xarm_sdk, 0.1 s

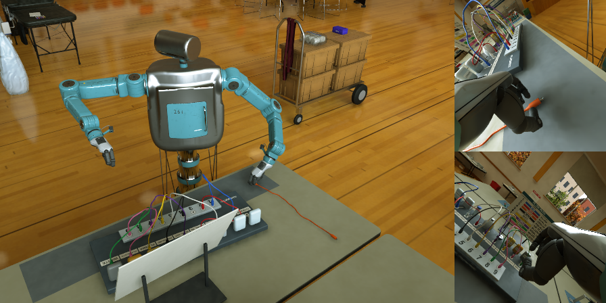R 470 -350 296, 34 16 -93, 84 39 38, 9, tips 18 30 106, 18 64 108, 6 44 74. L 300 322 10, -16 -8 -98, -62 78 3, 14, tips 17 -26 106, 17 -68 108, 7 -44 74. Base. Camera 1916 -101 1244, -84 14 -53, 17 99 0
right.set_servo_cartesian([470.2, -350.4, 296.4, 157.9, 0.0, 114.6])
right.set_gripper_position(82)
right.move_thumb(17.6, 29.7, 106.1)
right.move_index(17.9, 64.1, 107.6)
right.move_middle(6.4, 43.9, 74.3)
left.set_servo_cartesian([300.0, 321.9, 9.7, 178.0, -10.4, -141.4])
left.set_gripper_position(128)
left.move_thumb(16.8, -26.3, 106.0)
left.move_index(17.3, -67.8, 107.8)
left.move_middle(6.5, -43.7, 74.0)
base.move(0.0, 0.0, 0.0)

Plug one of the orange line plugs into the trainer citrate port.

right.set_servo_cartesian([470.6, -350.0, 296.2, 157.9, 0.0, 114.6])
right.set_gripper_position(79)
right.move_thumb(16.9, 30.1, 106.1)
right.move_index(17.9, 63.9, 107.6)
right.move_middle(6.4, 43.9, 74.1)
left.set_servo_cartesian([299.8, 320.9, -2.3, 178.0, -10.3, -141.4])
left.set_gripper_position(127)
left.move_thumb(16.8, -26.1, 106.0)
left.move_index(16.6, -68.2, 107.7)
left.move_middle(6.5, -43.6, 73.6)
base.move(-0.1, 0.1, 0.0)
